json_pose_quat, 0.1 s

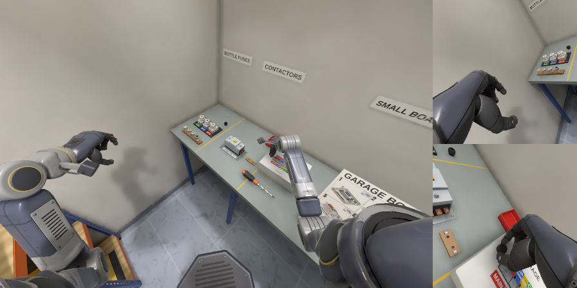R 565 -385 97, 3 -2 -100, 92 -40 3, 7, tips 13 30 124, 15 61 125, 7 44 64, -10 41 57, -22 41 52. L 467 283 346, 38 -6 -92, -91 14 -39, 32, tips 15 -15 125, 15 -78 126, 7 -44 74, -10 -40 66, -22 -39 59. Base. Camera 111 -12 724, 66 -10 -74, -15 -99 0
{"right": {"position": [0.565, -0.385, 0.097], "rotation": [0.016, 0.836, 0.549, 0.005], "gripper": 0.007, "thumb": [0.013, 0.030, 0.124], "index": [0.015, 0.061, 0.125], "middle": [0.007, 0.044, 0.064], "ring": [-0.010, 0.041, 0.057], "little": [-0.022, 0.041, 0.052]}, "left": {"position": [0.467, 0.283, 0.346], "rotation": [0.129, -0.640, 0.743, -0.149], "gripper": 0.032, "thumb": [0.015, -0.015, 0.125], "index": [0.015, -0.078, 0.126], "middle": [0.007, -0.044, 0.074], "ring": [-0.010, -0.040, 0.066], "little": [-0.022, -0.039, 0.059]}, "base": [0.000, 0.000, 0.000]}

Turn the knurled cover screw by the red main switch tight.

{"right": {"position": [0.566, -0.384, 0.095], "rotation": [0.014, 0.920, 0.391, -0.002], "gripper": 0.000, "thumb": [0.018, 0.050, 0.117], "index": [0.018, 0.042, 0.118], "middle": [0.007, 0.045, 0.062], "little": [-0.021, 0.040, 0.052]}, "left": {"gripper": 0.031, "thumb": [0.015, -0.015, 0.124], "little": [-0.021, -0.039, 0.059]}}
